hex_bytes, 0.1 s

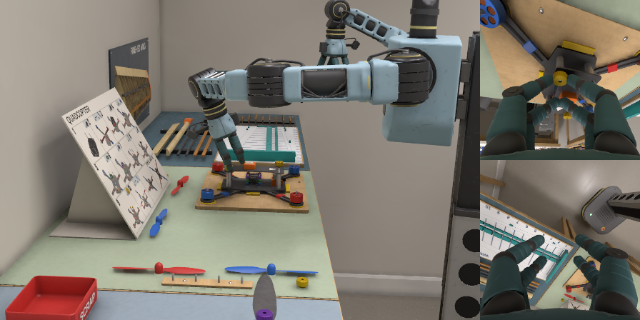R 299 255 1960, 0 100 0, 45 0 -89, 42, tips 19 -29 131, 19 29 131, -19 29 131, -19 -29 131. L -5 421 1570, 35 93 7, -20 0 98, 16, tips 19 16 130, 19 -16 131, -19 -7 128, -19 7 128. Base. Camera 509, 1 26 97, 100 -2 0

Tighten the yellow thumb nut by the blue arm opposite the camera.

8008008008008008009FB8008008008008008008008008008008008008008008007EC8037CAFA07FF81B80D8007CA81B8008138068007ED806800800800
